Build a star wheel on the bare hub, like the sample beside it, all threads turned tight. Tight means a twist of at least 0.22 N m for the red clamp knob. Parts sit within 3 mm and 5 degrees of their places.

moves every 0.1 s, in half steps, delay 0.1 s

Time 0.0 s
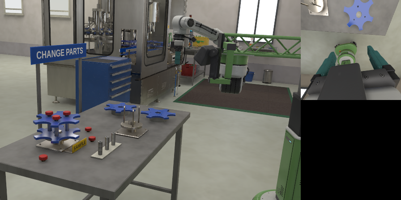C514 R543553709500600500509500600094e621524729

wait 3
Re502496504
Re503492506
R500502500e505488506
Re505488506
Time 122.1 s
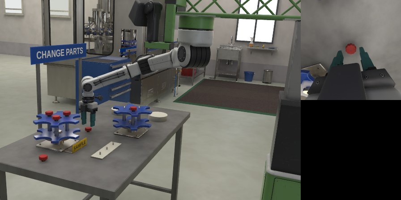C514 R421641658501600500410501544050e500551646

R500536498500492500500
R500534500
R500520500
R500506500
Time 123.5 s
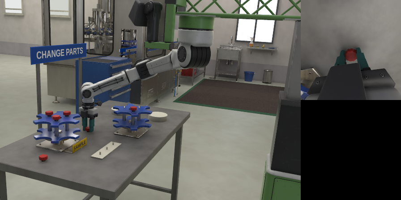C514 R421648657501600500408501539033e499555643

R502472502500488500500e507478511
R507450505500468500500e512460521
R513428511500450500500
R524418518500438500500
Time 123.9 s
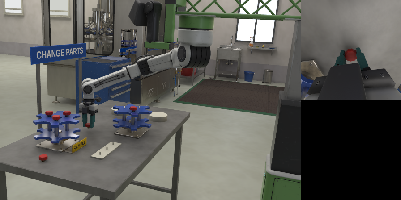C514 R423639658501600500402501520033e502548648

R534416523500434500500
R542420524500432500500e550442536
R550424521498432500500e553442533
R558428521498432500500
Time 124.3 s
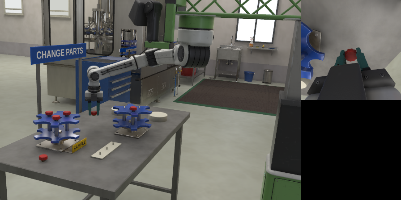C514 R431622663500600501404500471033e513536655

R564434520500432498500
R568438518500432498500
R574442513500434500500
R577446509498434500500
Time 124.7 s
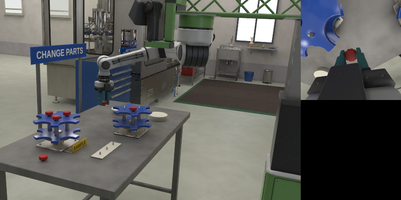C514 R443610667500600501425501434033e524530660

R579452505498434500500e577452511
R581460502500434498500
R578470499500440498500
R568480496500448500500
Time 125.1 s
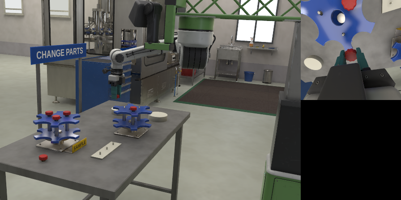C514 R462600668500600501469501405033e545519662

R552496495500460500500
R534506497500472500500
R518510498498482500500
hold
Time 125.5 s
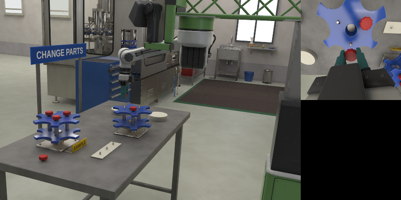C514 R470600667500600501490501401033e553519662

hold
hold
hold
R502522498e492504501
R502542498e492518503
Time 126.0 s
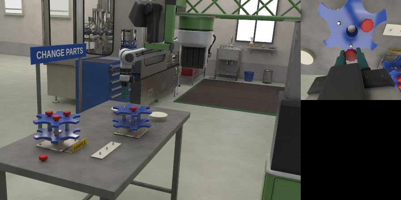C514 R470601667499600500492500400033e553520662

R500546500
R500538500
R502532500
R502522500502508500500
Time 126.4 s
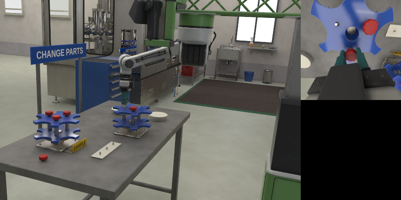C514 R470610667500600500492500400033e552525663

R500512500502546500500
R500504500500588500500e500508502
R500502500500612500500
R500502500500616500500
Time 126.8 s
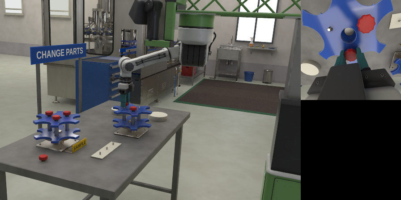C514 R470612667500600501452501412033e552527663

R500502500500616500500e502514500
R500502500500618500500
R500502500500618500500
R500502500500618500500e502514500
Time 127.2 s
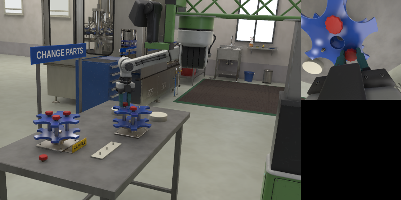C514 R470612667500600501403500477033e553531662

R500502500500618500500
R500502500500618500500
R502502500500616500500e506520497
R502502500500616500500
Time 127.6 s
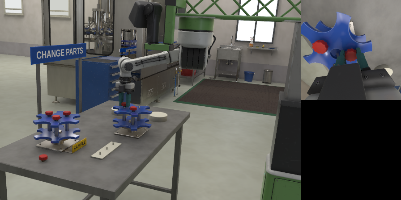C514 R470612667501600500418500557033e554534662

R502504500500618500500e504516498
R502504500500618500500
R502504500500616500500e506518497
R502504500500616500500
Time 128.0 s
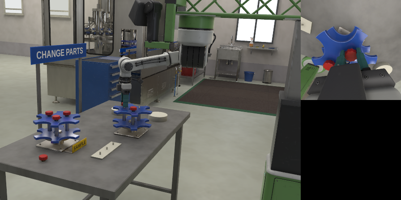C514 R470612667500600500487500599033e554537662

R502504500500618500500
R502504500500618500500e508524495
R502504498500616500500
R502504498500616500500e504524496
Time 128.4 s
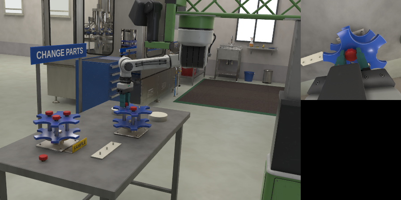C514 R470612667500600500565500576033e555542661

R502504498500618500500
R502504498500618500500e504524496
R502504498500616500500
R502504498500616500500
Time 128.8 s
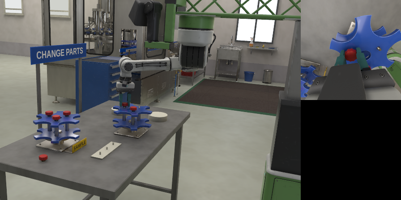C514 R470612667499600500600501502033e556547660

R500504498500616500500e499530492
R500504498500610500500
R500504498500570500500
R500504498500528500500
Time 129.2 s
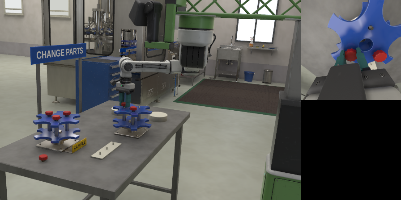C514 R470612667499600500577501436033e556552659

hold
hold
R500504498500500500510
R500504498500500500508
hold
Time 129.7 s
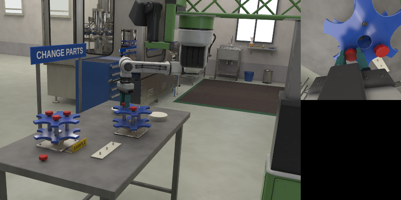C514 R470612667499600500568501427033e556553658

hold
R500498500500492500500
R500498500500454500500e499480506
R500498500500412500500
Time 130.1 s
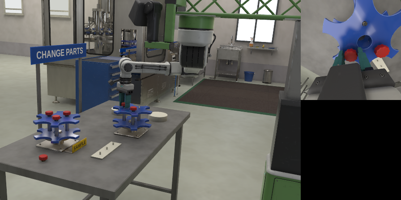C514 R470613667500600500573500431041e556552659

R500498500500390500500
R500498500500384500500e499468508
R500498500500384500500
R502498500500384500500
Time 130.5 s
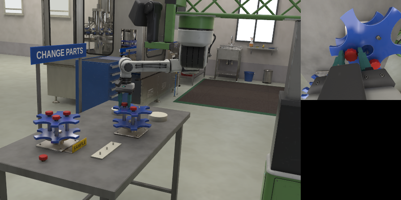C514 R470613667500600500600500503041e556546660

R500500500500384500500e496476504
R500500500500384500500
R500498500500384500500e494474505
R502500498500384500500
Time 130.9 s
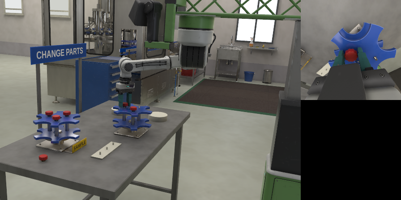C514 R470613667500600500565500576041e555541661

R500498500500384500500e494474505
R500500500500384500500
R500498500500386500500
R502498500500386500500e496480502
